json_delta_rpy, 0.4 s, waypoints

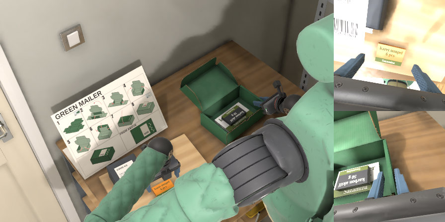R 649 -280 63, 82 14 -56, 17 -99 0, 24. L 496 275 93, 4 1 -100, 2 -100 -1, 110. Base. Camera -337 613 1515, 60 -28 -75, -49 -87 -7

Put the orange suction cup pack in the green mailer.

{"right": {"position": {"x": 0.6, "y": 0.1, "z": -0.2}}, "left": {"position": {"x": 3.5, "y": -1.1, "z": -53.9}, "rotation": {"roll": -0.4, "pitch": 2.3, "yaw": 0.5}}}
